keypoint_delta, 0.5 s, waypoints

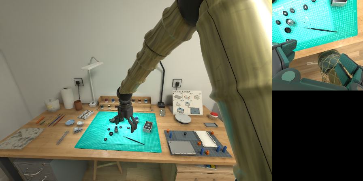R -63 464 531, 0 100 -1, 81 0 -58, 112. Base. Camera 645, 0 38 93, 100 0 0

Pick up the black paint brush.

R506535524554499546446500458
